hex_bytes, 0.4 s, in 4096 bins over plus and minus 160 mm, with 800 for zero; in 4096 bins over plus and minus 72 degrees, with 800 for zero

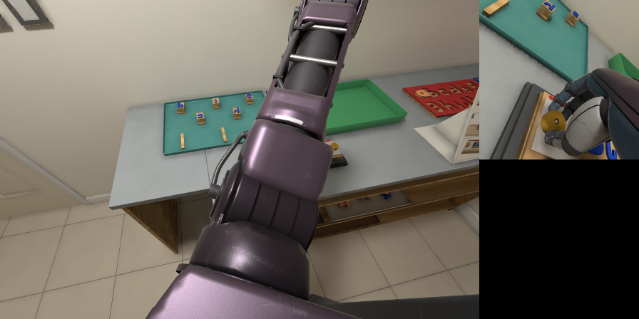R 119 542 424, 0 100 1, -1 -1 100, 18, tips 9 24 104, 20 55 105, 2 55 105, -8 35 47, -18 35 43. Base. Head -74 53. Camera 594, 0 80 60, 100 0 0

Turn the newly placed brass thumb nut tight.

7F78077F17F88046F9B6C76860D8EB81C9028557EC9088688017F4800800800800800800800800800
